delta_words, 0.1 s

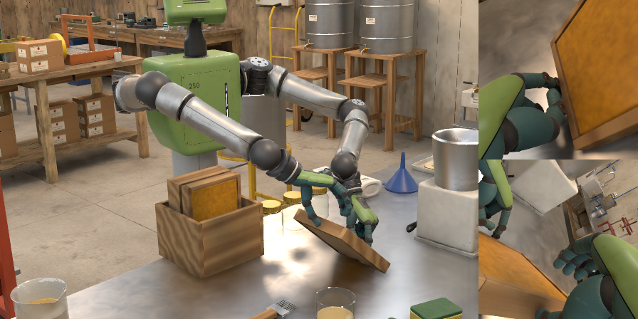R 194 608 1474, 30 93 -21, 92 -22 31, 54, tips 18 15 124, 21 84 126, 4 84 126, -13 84 121, -27 87 109. L 276 759 1623, -29 95 -13, -71 -11 70, 0, tips 33 -78 94, 34 -104 123, 5 -40 64, -10 -38 59, -22 -37 55. Camera 1626, -1 30 96, 100 4 0

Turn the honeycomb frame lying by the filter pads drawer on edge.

R right 29 up 21 away 28 tipnear 4 ccw 4 tipleft 1 close 16t507516497i500500500m500500500r500500500l500500500 L up 11 away 1 cw 1t500500500i503500499m500500501r500500500l500500501
